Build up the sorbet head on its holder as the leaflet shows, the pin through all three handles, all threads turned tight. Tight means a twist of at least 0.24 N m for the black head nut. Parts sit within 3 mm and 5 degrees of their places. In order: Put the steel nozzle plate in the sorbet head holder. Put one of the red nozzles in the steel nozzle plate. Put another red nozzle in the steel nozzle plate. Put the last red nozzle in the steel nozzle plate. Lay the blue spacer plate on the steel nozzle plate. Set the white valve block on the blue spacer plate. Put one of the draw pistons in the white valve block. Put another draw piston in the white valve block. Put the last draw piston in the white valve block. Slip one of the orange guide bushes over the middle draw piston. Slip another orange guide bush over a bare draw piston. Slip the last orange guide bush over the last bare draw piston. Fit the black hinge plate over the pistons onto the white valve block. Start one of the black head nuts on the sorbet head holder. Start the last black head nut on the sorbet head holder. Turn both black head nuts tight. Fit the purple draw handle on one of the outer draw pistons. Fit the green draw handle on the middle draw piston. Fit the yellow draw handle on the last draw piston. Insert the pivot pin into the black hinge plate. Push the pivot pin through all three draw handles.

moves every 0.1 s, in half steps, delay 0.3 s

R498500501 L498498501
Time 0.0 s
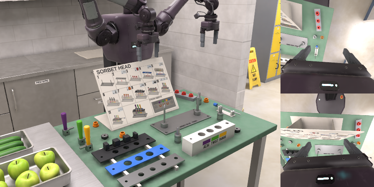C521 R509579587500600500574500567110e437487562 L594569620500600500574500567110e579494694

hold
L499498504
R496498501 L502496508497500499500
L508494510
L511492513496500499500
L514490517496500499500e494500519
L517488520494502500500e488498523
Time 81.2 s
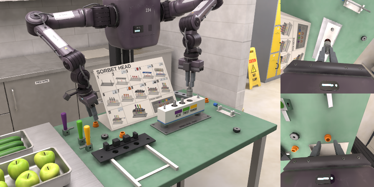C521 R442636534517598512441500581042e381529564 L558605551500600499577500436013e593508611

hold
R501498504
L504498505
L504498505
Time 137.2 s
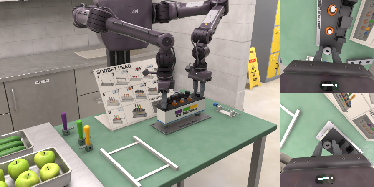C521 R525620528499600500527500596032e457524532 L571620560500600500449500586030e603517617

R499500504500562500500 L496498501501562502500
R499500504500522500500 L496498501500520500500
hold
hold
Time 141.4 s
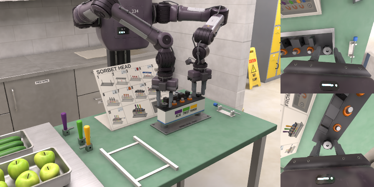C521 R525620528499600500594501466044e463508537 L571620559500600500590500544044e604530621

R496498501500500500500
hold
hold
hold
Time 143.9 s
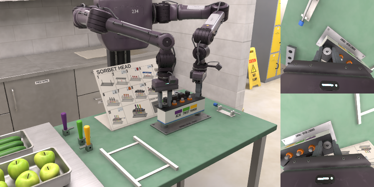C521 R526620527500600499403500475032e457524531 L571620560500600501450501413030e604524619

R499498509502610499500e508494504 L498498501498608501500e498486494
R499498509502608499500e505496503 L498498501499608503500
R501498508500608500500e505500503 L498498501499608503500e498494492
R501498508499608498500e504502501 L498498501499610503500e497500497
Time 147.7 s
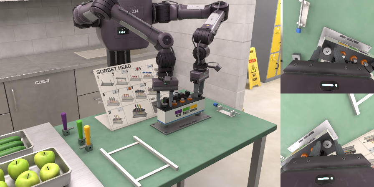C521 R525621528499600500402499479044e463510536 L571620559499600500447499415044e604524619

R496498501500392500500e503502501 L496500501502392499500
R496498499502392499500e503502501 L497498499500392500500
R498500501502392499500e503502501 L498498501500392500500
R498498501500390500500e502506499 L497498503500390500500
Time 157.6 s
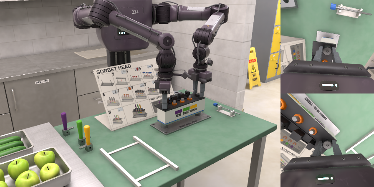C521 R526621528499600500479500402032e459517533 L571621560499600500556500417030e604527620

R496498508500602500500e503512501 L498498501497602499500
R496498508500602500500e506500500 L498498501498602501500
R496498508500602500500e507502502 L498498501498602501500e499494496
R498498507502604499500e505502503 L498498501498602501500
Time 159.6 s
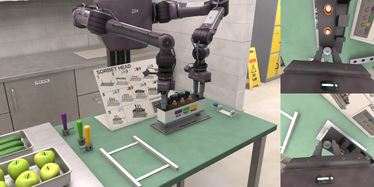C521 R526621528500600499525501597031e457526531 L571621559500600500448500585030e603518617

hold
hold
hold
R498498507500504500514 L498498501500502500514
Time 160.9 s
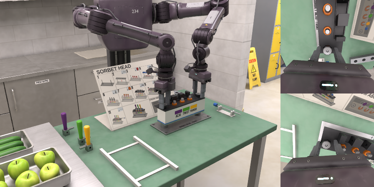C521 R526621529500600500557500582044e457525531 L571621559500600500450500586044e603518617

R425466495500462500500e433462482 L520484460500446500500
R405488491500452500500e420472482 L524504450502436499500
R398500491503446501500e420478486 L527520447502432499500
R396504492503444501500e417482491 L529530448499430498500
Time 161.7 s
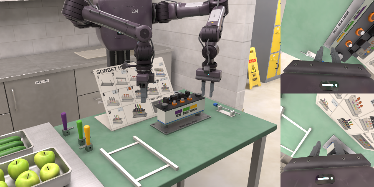C521 R502611526500600500517500598044e432511526 L578616547499600501410499545026e600518610

R396502492501444502500 L522544457499444498500
R396504492501444502500 L515534470499458498500
R397504494500446500500e402526530 L509520482497474499500
R397502494500446500500e399538537 L503508495
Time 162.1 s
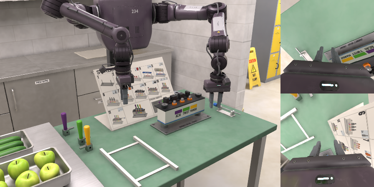C521 R477612523500600500470500595044e412507528 L586628534499600501401499486026e596526600

R395502494500444500500e410526546
R397502494500444500500e418530552
R399502493501444502500 L501498502500500500500
R398504491499444503500 L501500502
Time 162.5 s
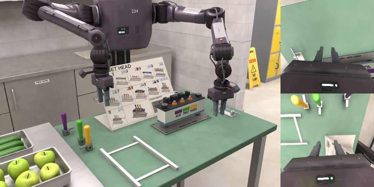C521 R457613521500600500438500578044e390510536 L589633529499600500406500465026e593530596

R402502490498446501500e437534565
R405502493500448500500
R417502498500454500500
R440500496498466501500
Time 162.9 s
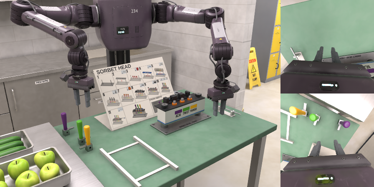C521 R434614519500600500411500545044e371516549 L589633529500600500406500465026e593530596

R464498499499480503500
R487498500501492502500
hold
hold
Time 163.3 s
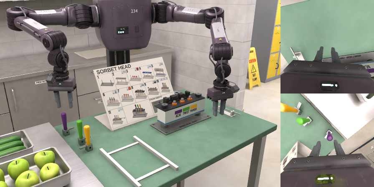C521 R414615517500600500400500508044e360523563 L588633529500600500406500465026e593530596

hold
hold
hold
R501496504 L501496504
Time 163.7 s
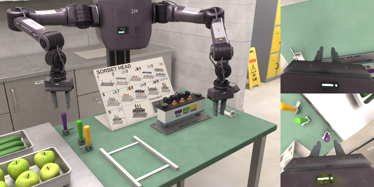C521 R412615516500600500400500504044e360523563 L589633529500600500406500465026e593530596

hold
R503498503
hold
hold
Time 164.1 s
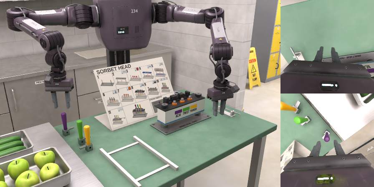C521 R412615517500600500400500505044e360523563 L588633529500600500406500465026e593530596

R499520503500496500500
R498542501
R500550500497496499500 L501500502
R501550502e507512483
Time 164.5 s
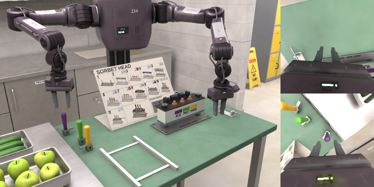C521 R412614517500600500400500505044e360523563 L589633529500600500406500465026e593530596

R501540502500500500500e510514484 Le496506493
R501526502500500500466
R501512504
hold
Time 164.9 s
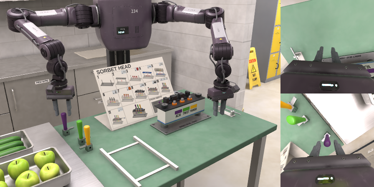C521 R412625516500600500400500502044e361524561 L589633529500600500406500465026e593530596

hold
hold
hold
hold
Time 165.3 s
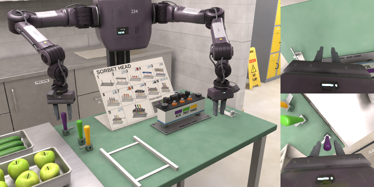C521 R412629516500600500400500502044e362526560 L589633529500600500406500465026e593530596

hold
R501494502
R503474503500502500500
R510452505500504500500
R535442510500514500500
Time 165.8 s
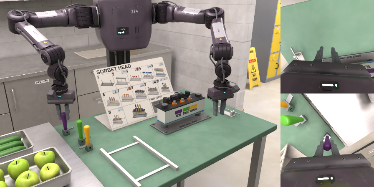C521 R412629516500600500400500502023e362526560 L589633529500600500406500465026e593530596

R562442516500526500500
R582450519500532500500
R592458523500536500500
R595462521500538500500
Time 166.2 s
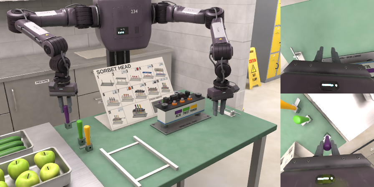C521 R417619518500600500400500510023e362525560 L588633529500600500406500465026e593530596

R595464521500540500500e564472433
R597466525502540499500e575458433
R597468525502540499500e587444438
R596472523500540500500e591450445
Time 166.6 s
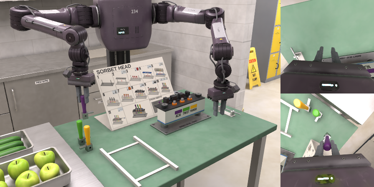C521 R435611521500600499406500533023e370521550 L589633529500600500406500465026e593530596

R596476523500540500500e594458453
R596478523499540498500e594468461
R598478523499542498500e594476467
R598480523500542500500e601472475
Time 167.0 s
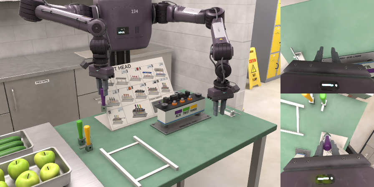C521 R459604527499600500422500563023e388511537 L589633529500600500406500465026e593530596

R598480523500540500500e604476483
R598480523499540498500e595490488
R596482523499542498500e598486497
R595482521500540500500e601480507
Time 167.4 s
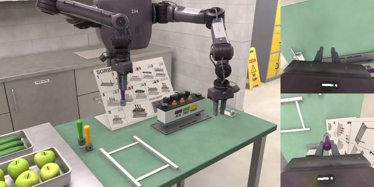C521 R481599532499600500446500584023e410504530 L589633529500600500406500465026e593530596

R595480521500540500500e596492511
R596482523499540498500e591500514
R594482524499540498500e590490525
R592482523499540498500e588492530
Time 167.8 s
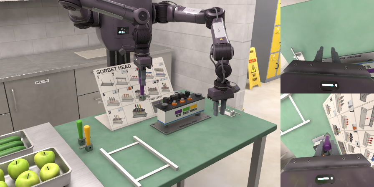C521 R500596536499600500470500595023e432500529 L589633529500600500406500465026e593530596

R585482521499536498500e581504530
R564486517499528498500e563508526
R542490512500520500500e543500524
R518494505e524496515
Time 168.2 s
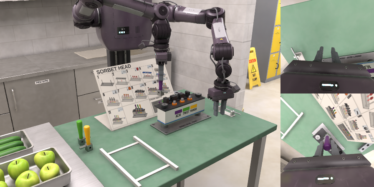C521 R525592542500600500505500600023e452498535 L589633529500600500406500465026e593530596

R503496501499502498500
hold
hold
hold
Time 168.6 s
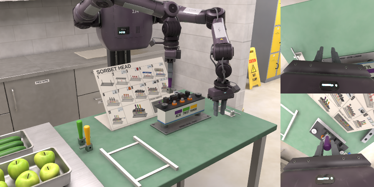C521 R533590544499600500517500599023e462498540 L589633529499600500406499465026e593530596

hold
R496500501
R496500499
hold
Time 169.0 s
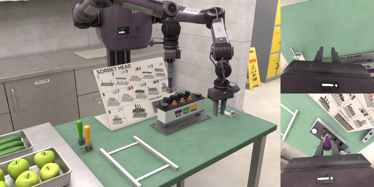C521 R533590544500600500517500599023e462498540 L589633529500600500406500465026e593530596

hold
hold
hold
R488504502498500486500
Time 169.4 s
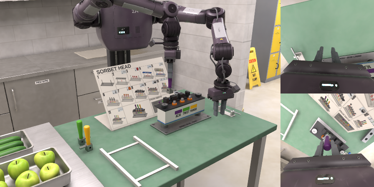C521 R533591544500600500517500599023e461498540 L589633529500600500406500465026e593530596

R480510502496498474500
R478510505496498474500
R483508506496500480500
R491508505498500488500
R499508504
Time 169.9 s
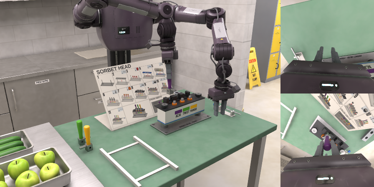C521 R532592544510600498516500599023e454499535 L589633529499600500406499465026e593530596

R501508502
R498506501
R494506500
R489504499498500501500
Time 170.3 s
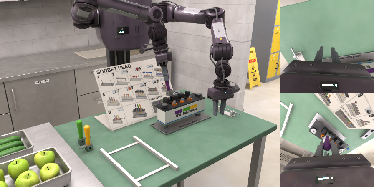C521 R529594544520598497516500599023e447501532 L589633529500600500406500465026e593530596

R494504502496500506500
R504504507493502511500
hold
R501500504
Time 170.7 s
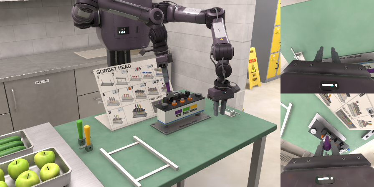C521 R529596544519598496516501599023e447502532 L589633529500600500406500465026e593530596

hold
hold
hold
hold
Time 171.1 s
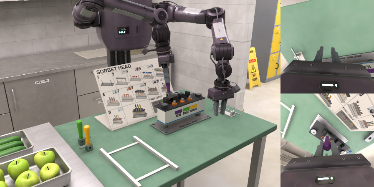C521 R530597545514599493517505598023e453502534 L589633529499600500406499465026e593530596

R504512505494500508500
R509524508490500514500
R506520506492502509500
R499510503e515500508
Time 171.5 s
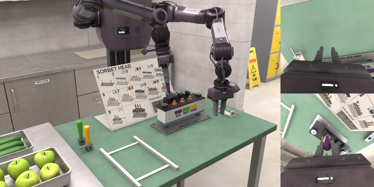C521 R530597545514599493517504598023e452502534 L589633529500600500406500465026e593530596

R493506504e503500501
R491504505502500499500
R496502499508500504500
R503502495514500510500
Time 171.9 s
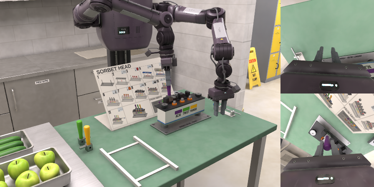C521 R532601546507599488517511598023e460502537 L589633529499600500406499465026e593530596

R506504492514500512500
R506504492513500508500
R503500495508500504500
R497500499
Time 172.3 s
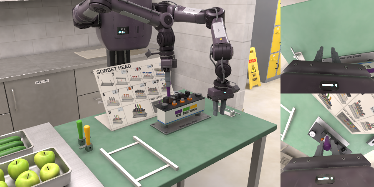C521 R531602545504600494517506598023e461504537 L589633529500600500406500465026e593530596

R496500501
R496500501500500500500
hold
hold
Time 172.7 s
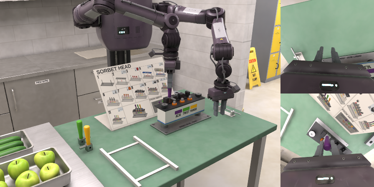C521 R533602544499600500516500599023e464505538 L589633529499600500406499465026e593530596

R496500501500500500512
hold
hold
hold
hold
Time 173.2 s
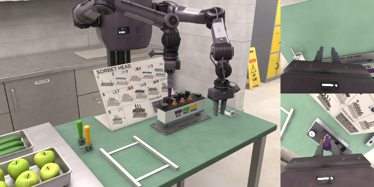C521 R533602544500600500516500599023e464505538 L589633529500600500406500465026e593530596

hold
R497494503
R497476503
R494454502
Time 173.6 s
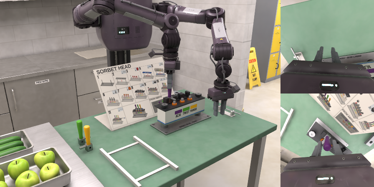C521 R533603544499600500516500599035e464505538 L589633529500600500406500465026e593530596

R482438497500496500500
R465434495500490500510
R435464488500482500500e443468485
R408502482500474500500e425482476
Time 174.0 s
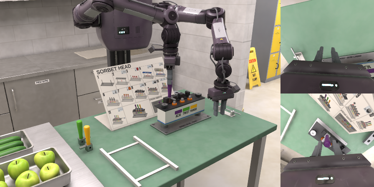C521 R533598544500600500516500599035e462503538 L589633529500600500406499465026e593530596

R396520479500472500500e416494475
R396522479500472500500e415498479
R399522480500470500500e417500485
R399520480500470500500e417500491
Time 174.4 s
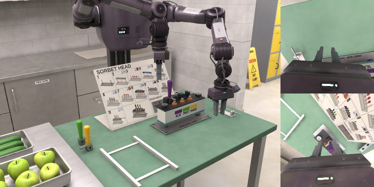C521 R517591540500600500500500600042e449496535 L589633529500600500406499465026e593530596

R399520480500472500500e415502496
R399520480500472500500e417504502
R397522481501470502500e416506506
R396522479501472502500e413508511
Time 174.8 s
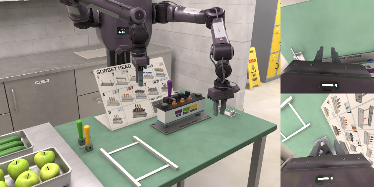C521 R495596535500600500478500597045e429495531 L589633529499600500406499465026e593530596

R398522479500472500500
R399522480500470500500e408532520
R401520482500470500500e402550523
R399520480500472500500e406552533
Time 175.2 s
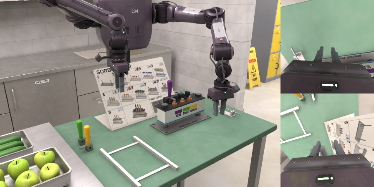C521 R472601530500600500457500590045e409496533 L589633529500600500406500465026e593530596

R399522480499472503500
R399522480499470503500e423544546
R401520480500470500500
R401520480500472500500
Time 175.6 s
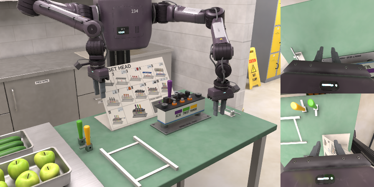C521 R453605525501600500440500580045e387505539 L589633529500600500406500465026e593530596

R405520480498472501500e445542556
R412518482498472501500e457546550
R429514488501478502500
R451510493501486502500
